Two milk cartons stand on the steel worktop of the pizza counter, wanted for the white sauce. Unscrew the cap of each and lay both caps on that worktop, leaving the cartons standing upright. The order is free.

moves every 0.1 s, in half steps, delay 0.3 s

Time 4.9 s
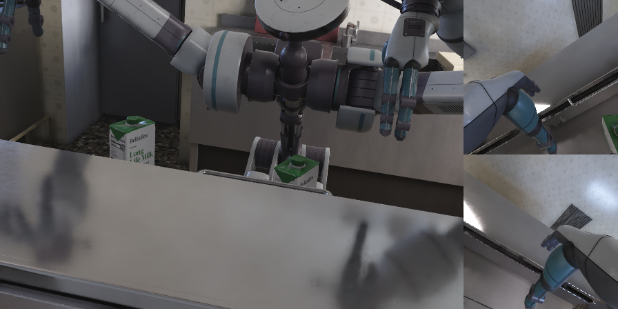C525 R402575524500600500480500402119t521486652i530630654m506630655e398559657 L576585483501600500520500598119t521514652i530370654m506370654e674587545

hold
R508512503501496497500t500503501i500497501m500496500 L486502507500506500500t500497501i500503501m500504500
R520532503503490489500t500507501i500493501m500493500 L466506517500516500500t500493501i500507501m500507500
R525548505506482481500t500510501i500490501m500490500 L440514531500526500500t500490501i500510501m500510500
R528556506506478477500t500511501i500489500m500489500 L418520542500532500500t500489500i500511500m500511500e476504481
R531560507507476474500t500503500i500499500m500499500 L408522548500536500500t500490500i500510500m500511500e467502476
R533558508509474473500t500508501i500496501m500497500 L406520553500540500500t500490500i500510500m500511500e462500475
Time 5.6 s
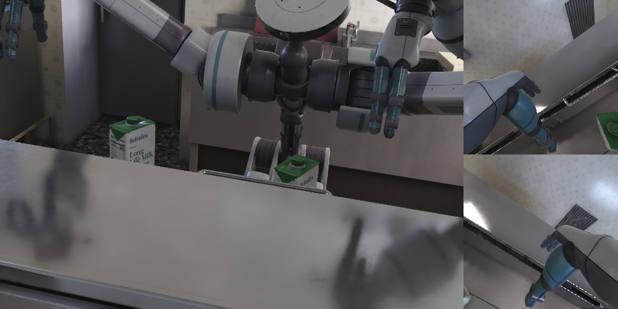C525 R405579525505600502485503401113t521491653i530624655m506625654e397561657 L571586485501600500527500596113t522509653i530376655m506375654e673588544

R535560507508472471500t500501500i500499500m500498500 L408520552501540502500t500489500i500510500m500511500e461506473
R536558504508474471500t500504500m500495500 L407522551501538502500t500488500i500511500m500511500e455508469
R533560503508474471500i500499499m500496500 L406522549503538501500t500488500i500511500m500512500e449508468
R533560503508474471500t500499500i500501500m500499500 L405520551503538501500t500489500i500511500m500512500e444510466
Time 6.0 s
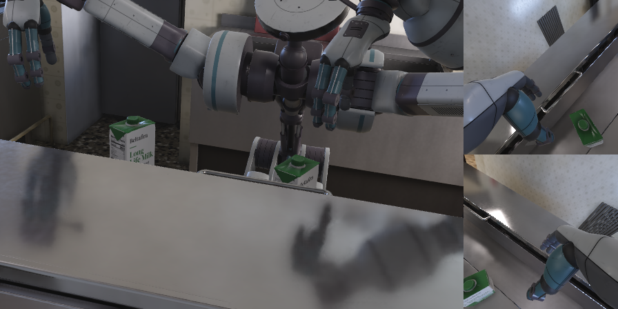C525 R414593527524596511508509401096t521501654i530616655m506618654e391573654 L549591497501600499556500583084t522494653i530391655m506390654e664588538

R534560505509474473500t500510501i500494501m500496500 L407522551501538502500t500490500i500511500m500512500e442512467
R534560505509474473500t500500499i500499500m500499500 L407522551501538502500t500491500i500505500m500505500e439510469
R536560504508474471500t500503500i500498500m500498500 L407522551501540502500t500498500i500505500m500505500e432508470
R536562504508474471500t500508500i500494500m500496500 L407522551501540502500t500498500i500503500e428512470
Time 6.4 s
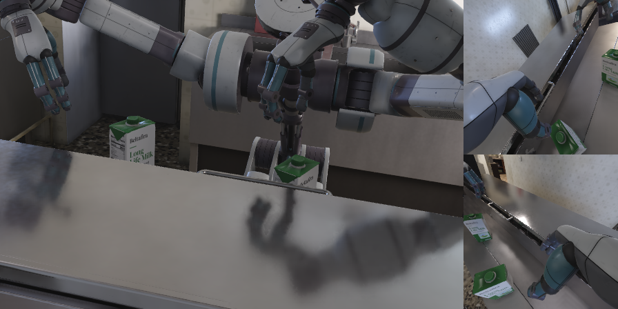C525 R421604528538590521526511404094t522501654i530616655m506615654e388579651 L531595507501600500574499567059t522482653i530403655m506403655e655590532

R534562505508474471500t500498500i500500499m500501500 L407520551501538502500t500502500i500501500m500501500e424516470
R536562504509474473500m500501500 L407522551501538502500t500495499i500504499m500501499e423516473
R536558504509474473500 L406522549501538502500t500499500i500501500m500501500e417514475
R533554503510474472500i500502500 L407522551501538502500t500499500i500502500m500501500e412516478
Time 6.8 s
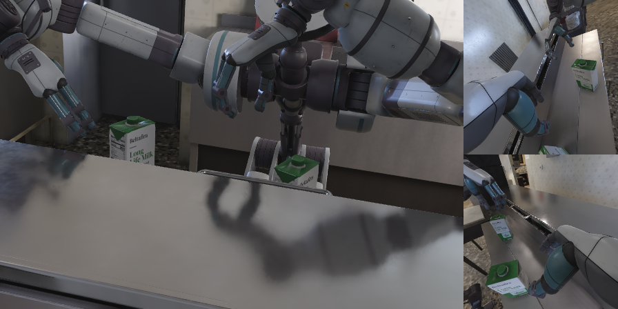C525 R429617530549580534546509412082t522509654i530610655m506611655e386585645 L511599518501600499591499542048t522477653i530409655m506409654e641591526

R526544502508476476500e498534454 L407522551501538502500t500495500i500504500m500502500e408518480
R518534500506482481500e493548465 L407522551501538502500t500499500i500499500m499500500e403520487
R510520502502490487500e493540479 L407520551501538502500m500499500e401520488
Re496520493 L407522551500538500500i500497500m500499500e397522493
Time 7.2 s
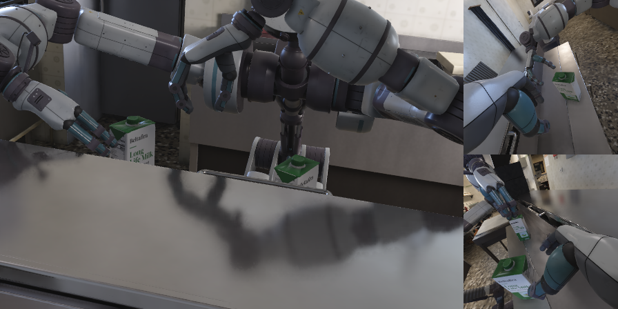C525 R437629532556566551566503425090t521503654i530614654m506613654e386592634 L488605530501600499599499511044t522475653i530411655m506410654e617595519

L413518550500538500500e400522498
L422518545501538502500e409520502
R502500499 L435516536501538502500
L445512529501538502500
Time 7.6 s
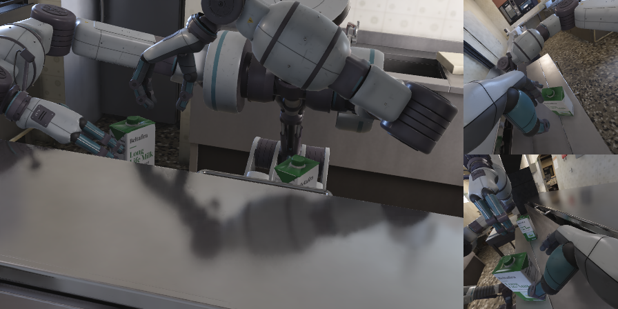C525 R439631532557562554569500428090t521503654i530614654m506613654e385597631 L471608540501600499599499486044t522474653i530410655m506410654e600598518

L457510522501534502500
L469508518500526500500
L483504511500516500500
hold
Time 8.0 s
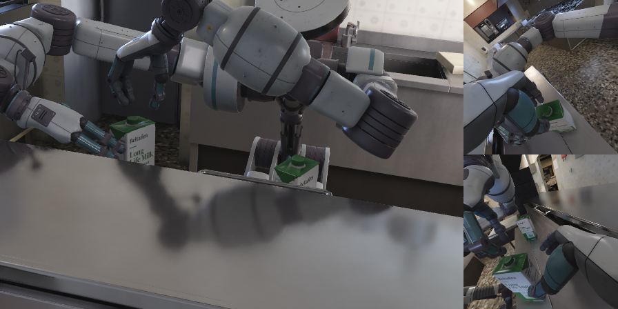C525 R439631532557562554569500427090t521503654i530614654m506613654e385597631 L456612547500600500590500456044t522474653i530410655m506410654e579604519

L500500500
R500500500
hold
R506508508 L499504498t500496500i500504500m500503500
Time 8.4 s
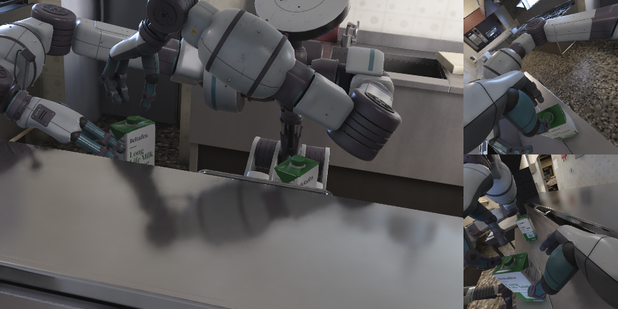C525 R439631532557562554569500427090t521503654i530614654m506613654e385597631 L454612549500600500586500449044t522474653i530410655m506410654e574605520

R516520519 L499512498t500497500i500502500m500501500
R523528526502500499500 L502516499t500493499i500505499m500502500
R524530528t500499500i500499500 L502518499t500499500i500501500m500502500
R524530528t500502500i500496500m500496500 L500518500t500497500i500503500m500501500
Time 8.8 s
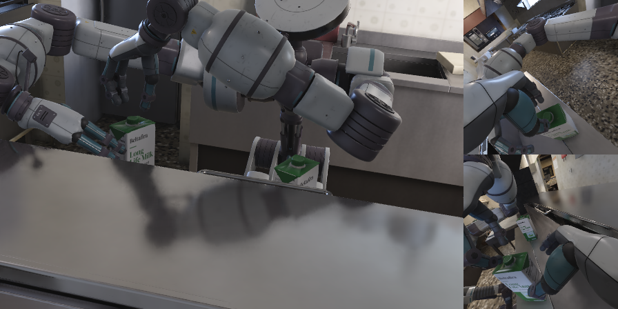C525 R441633534557562554569500427090t521503654i530614654m506613654e384598633 L454613549500600500586500449040t522472653i530412655m506411654e575606520

R523530526t500504500i500494500m500495500 L500518500t500494499i500505499m500502499
R521528527m500495500 L500518500t500501500i501500500m500500501e510506497
R519526524t500504500 L499518498i500498500
R516520519t500501500i500498500 L499514498m500500501
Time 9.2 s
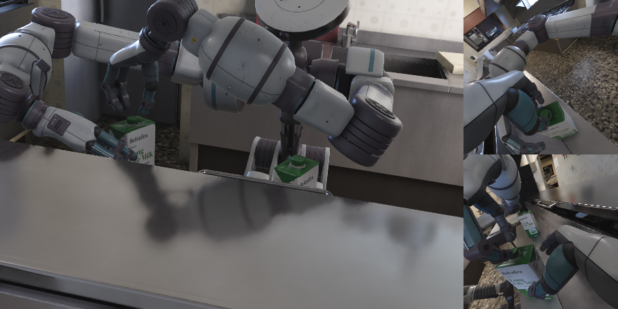C525 R445639539557561555569500428088t521503654i530612654m506612655e383601637 L454617549500600500586500449035t522469653i530414654m506413654e575608519

R512516514t500506500i500495500m500498500 L501512497
R506510508t500501500i500499500m500499500 L502510499
R502504504t500503500i500498500m500499500
Rt500498500i500503500m500501500 L500500500
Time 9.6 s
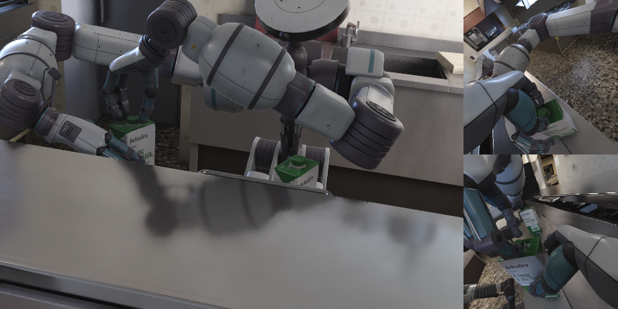C525 R449644544557561554569500427080t522507654i530607654m506608655e382604641 L454620548500600500586500449037t522470653i530414654m506413655e576609519

Rt500501500i500497500m500498500
Rt500504500i500495500m500495500
Rt500504500
Rt500504500i500495500m500495500
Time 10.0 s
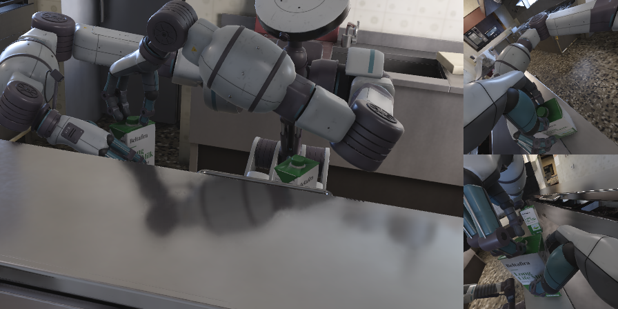C525 R450645545557561554569500427077t522509654i530606655m506607655e382605642 L454621548500600500586500449037t522471653i530414654m506413655e576610519

Rt500504500i500495500m500495500
Ri500495500m500495500
Rt500504500i500495500m500495500
Rt500504500i500495500m500499500
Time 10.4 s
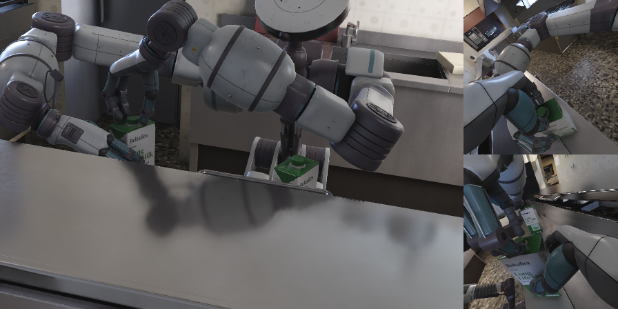C525 R450645545557561554569500427067t522513654i530600654m506602655e382605642 L454621548500600500586500449037t522471653i530414654m506413655e576610519

R500500500t500504500i500501500m500501500
Rt500500499i500499500m500499500
Rt500505499i500496499m500497499
Rt500510499i500491499m500494499
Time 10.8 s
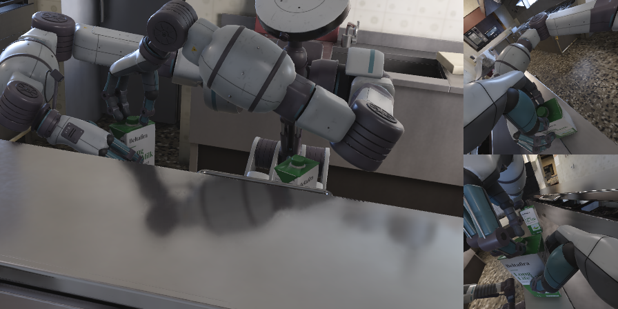C525 R450645544557561554569500427060t522517654i530595655m506598655e382604642 L454621548500600500586500449037t522471653i530414654m506413655e576610519

Rt500514499i500490499m500494499
hold
Rt501514498i500490499m500494499
hold
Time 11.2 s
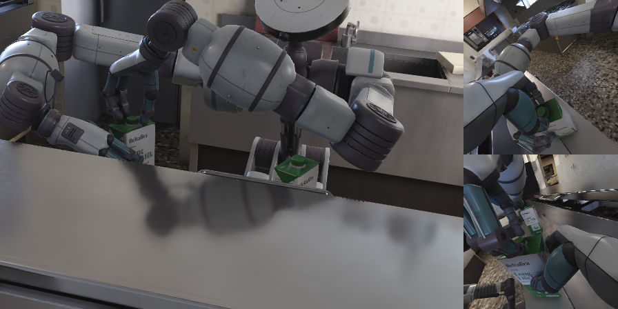C525 R450645544557561554569500427057t522518653i530594654m506597654e382604642 L454621548500600500586500449037t522471653i530414654m506413655e576610519

hold
hold
L500502500
L500504500
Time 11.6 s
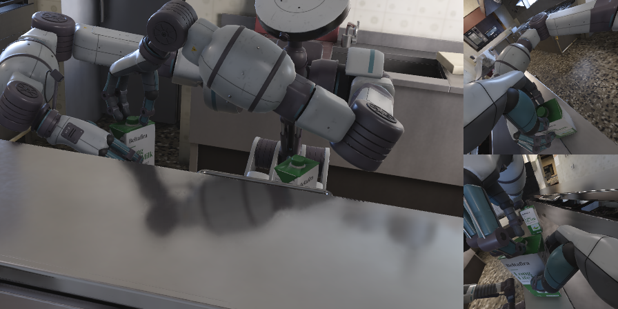C525 R450645544557561554569500427056t522519653i530594655m506596654e382604642 L454621548500600500586500449037t522471653i530414654m506413655e576610519

L498506501
L496506500
L494508501
L494508501
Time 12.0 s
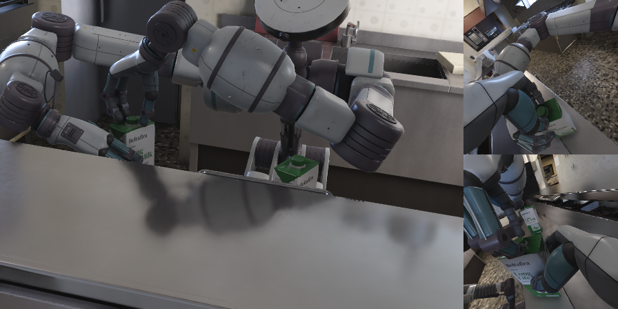C525 R450645544557561554569500427056t522519653i530594655m506596654e382604642 L454622548500600500586500449037t522471653i530414654m506413655e577610519

L500500500
hold
hold
hold
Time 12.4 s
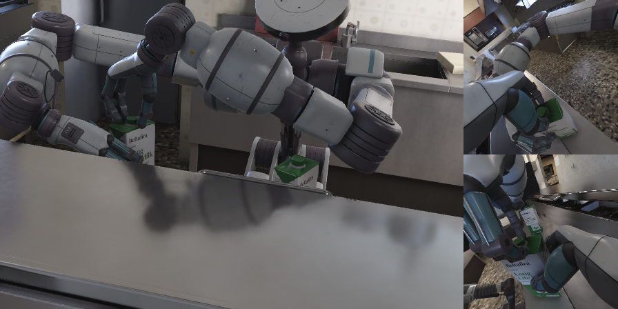C525 R450645544557561554569500427056t522519653i530594655m506596654e382604642 L453623548500600500586500449036t522471653i530414654m506414654e576611519

hold
hold
L501498502m500499500
Lt500499501m500502500
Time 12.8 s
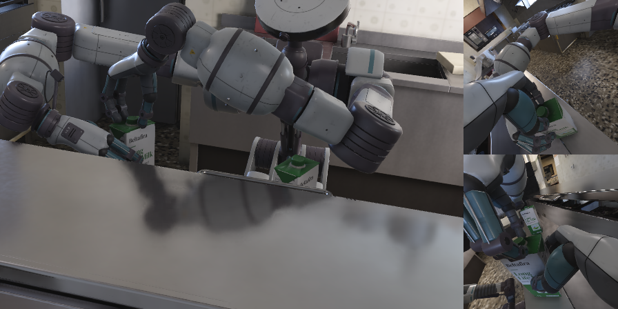C525 R450645544557561554569500427056t522519653i530594655m506596654e382605642 L453623548500600500586500449037t522471653i530414654m506414655e576611519

L500498500t500496501i500504501m500505500
R500500500
Lt500494500i500504500m500505500
Lt500494500i500506500m500505500
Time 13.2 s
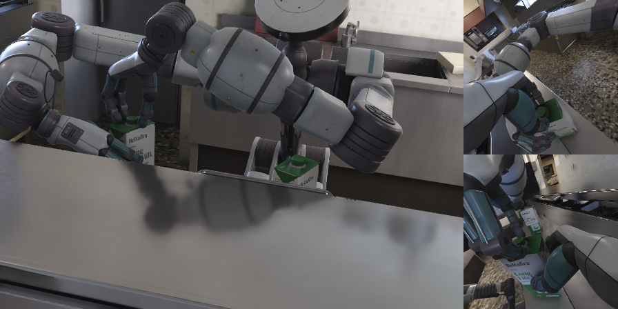C525 R450645544557561554569500427056t522519653i530594655m506596654e382605642 L453622548500600500586500449036t522471653i530414654m506414655e576611519

Lt500494500i500507500m500505500
Lt500500499i500506500m500506500
Lm500506499
Li500501499m500506500
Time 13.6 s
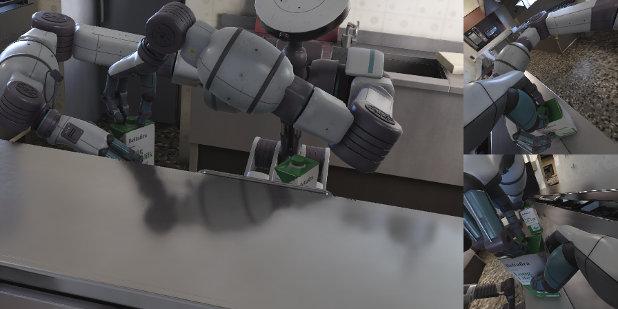C525 R450645544557561554569500427056t522519653i530593655m506596654e382604642 L453622548500600500586500449025t522465654i530420655m506421655e576611519

Lm500505500
Lm500501500
Lt500494499i500505499
Lt501489498i500509498m500502498
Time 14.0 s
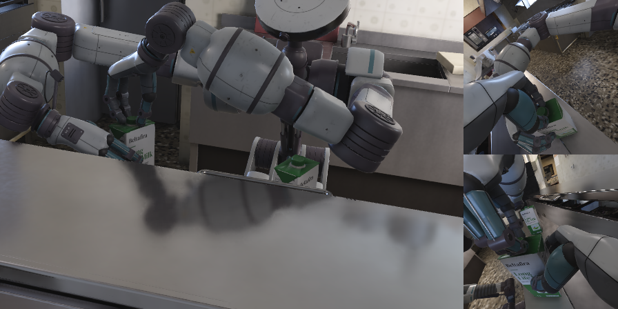C525 R450645544557561554569500427056t522519653i530593655m506596654e382604642 L453622548500600500586500449022t522467653i530423655m506427655e576611519

Li500508498
Lm500503499
Li500507498m500503499
hold
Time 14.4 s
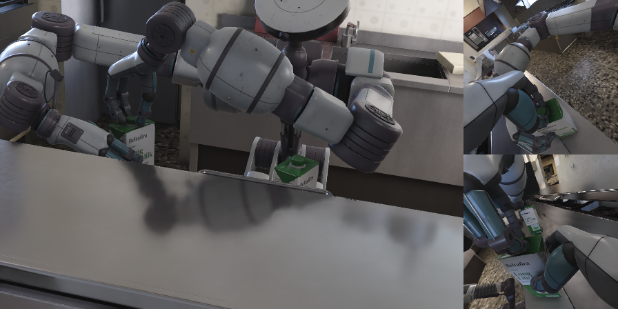C525 R450645544557561554569500427056t522519653i530593655m506596654e382604642 L453622548500600500586500449019t522465653i530424655m506428654e576611519

hold
Lt501485496i499511497m500504498
L500500500498496501500t501482495i499513496m501505498
L500500500500482500500t501481495i499514496m501506498
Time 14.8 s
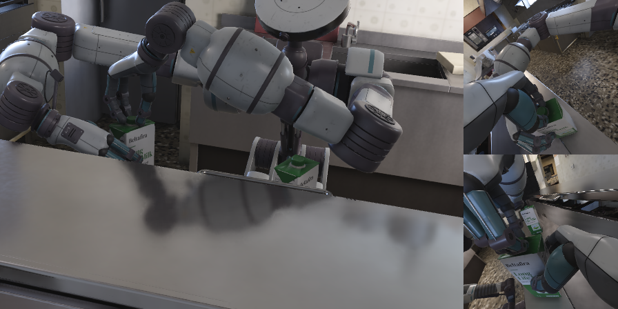C525 R450645545557561555569500427056t522519653i530593655m506596654e382604642 L453622548500600500586500449018t522465653i530424655m506428654e576611519

L500500500500464500500
L499500498500440500500t503481495
L499500498500420500500t505478494i499515495m500507497
L499502498498412501500t507475492i499515494m500509496e534422509
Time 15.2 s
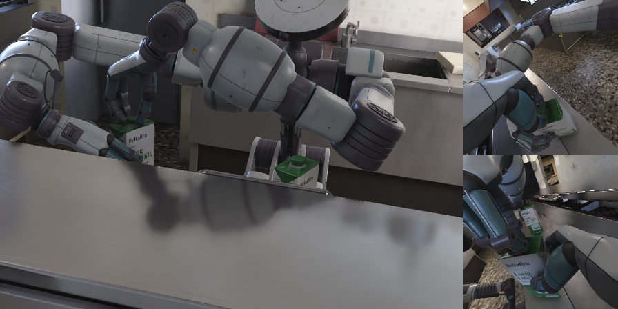C525 R450645545557561555569500428056t522519653i530593655m506596654e382604642 L453622549500600500591500458017t520464653i530425655m506428654e577610519

L499502498498410501500t509473491i499515494m500510495
L499502498500414500500t512473491
L498502496498426501500t513473492e487432523
L498500496498446501500
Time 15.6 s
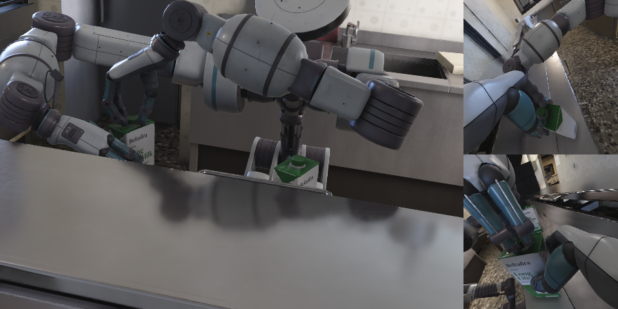C525 R450645545557561555569500428056t522519653i530593655m506596655e382604642 L453622549500600500599500514016t515464652i530428654m506427654e584598519

L499502498498474501500
Lt505473491i499518493m501507497
hold
hold
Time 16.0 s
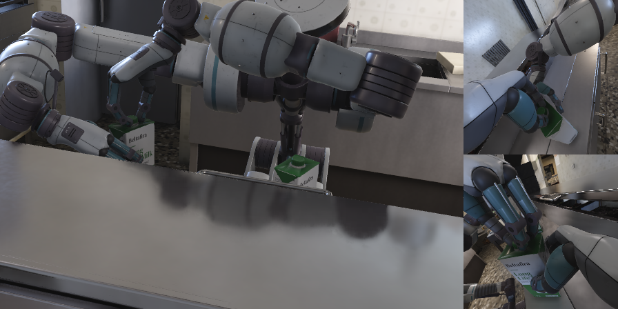C525 R450645545557561555569500428056t522519653i530593655m506596655e382604642 L453622548500600500582500558017t523464653i530425655m505429653e583584524

L498502501500474500500t502476492i499516494
L498502501502448499500t502480494i499514495m500505498e466452526
L498502501499428498500t502482495i499512496m500504498
L498502501499416498500t501486497i499509497m500503499
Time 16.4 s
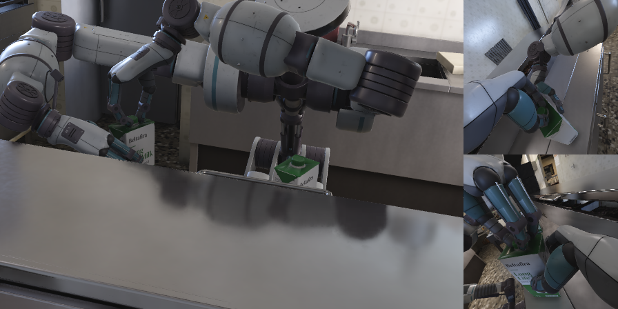C525 R450645545557561555569500427056t522519653i530593655m506596655e382604642 L453622548500600500580500560016t523464653i530425655m506429653e582584524

L497502499499410498500t501490498i500507498m500502500e424448549
L499502498499408498500e422426567
L500502500499408498500e424430571
L501502502499410498500
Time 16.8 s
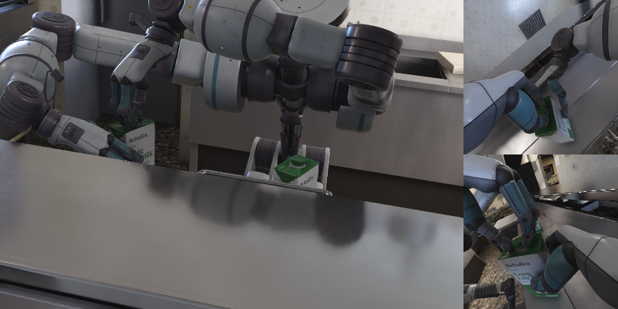C525 R450645545557561555569500428056t522519653i530593655m506596655e382604642 L453622548500600501536499593018t523465653i530425655m505429654e573574530

L500502500499422498500
L499502498500438496500t502491498i499505499m501502499e443496534
L500502500501464497500t501497500i500502500m500501500
Lt500501500i500499500m500499500
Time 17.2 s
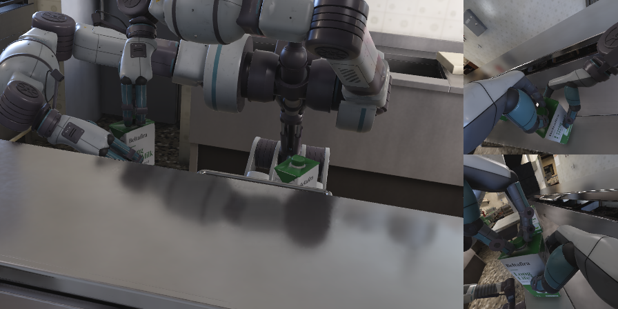C525 R450645545557561554569500427056t522519653i530593655m506596655e382604642 L453621548499600500471499596018t522465653i530425655m505429654e558562543

L500504500499498498500
Lt500501500i500499500m500499500
Li500499500m500498500
Lt500503500i500496500m500496500
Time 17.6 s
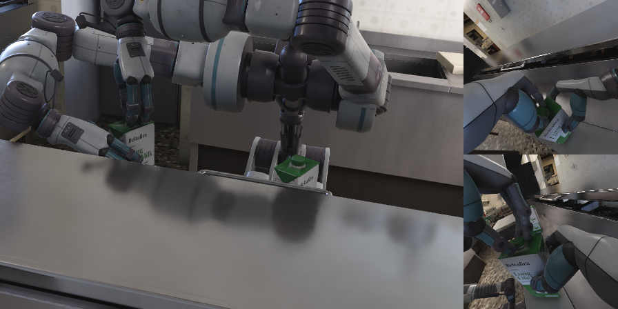C525 R450645545557561554569500427056t522519653i530593655m506596654e382605642 L453621548500600500451500587021t521467654i530424655m505428654e550562547

L500500500t500506500i500492500m500490500
Lt500505500m500489500
Lt500501500
Lt500498500
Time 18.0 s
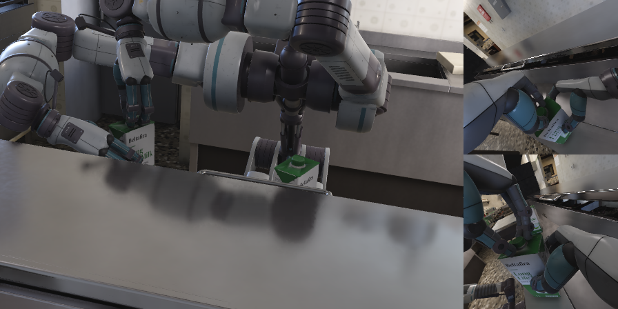C525 R450645545557561554569500427056t522518653i530593655m506596654e382605642 L453622548500600500450500587025t521469654i530422655m505425654e550562547

Lt500497500
L500500500500504500500t500497500
L500500500500526500500
L497500499500552500500
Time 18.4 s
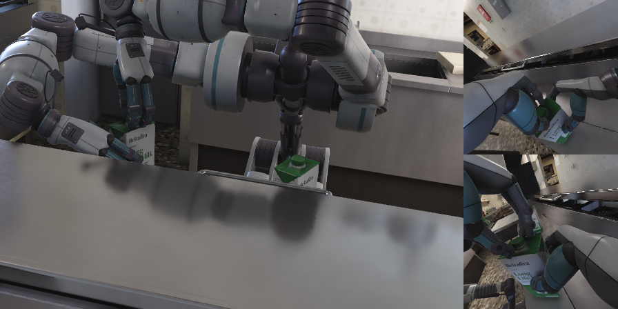C525 R450645545557561554569500427056t522518653i530593655m506596654e382604642 L453622548500600500450500587035t521471654i530416655m505415654e550562547

L499500498503574501500e563504465
L500500500503588501500
L501500502501596502500e586524449
L501498502501598502500
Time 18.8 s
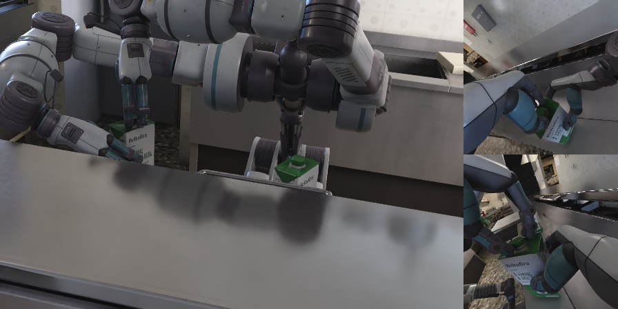C525 R449645545557561554569500427056t522518653i530593655m506596654e382605642 L453622548501600500483500598033t522469654i530416655m505415654e558562543

L501498502501596502500e586550444
L500500500502596504500
L501500502502596504500e568576449
L503500501501596502500
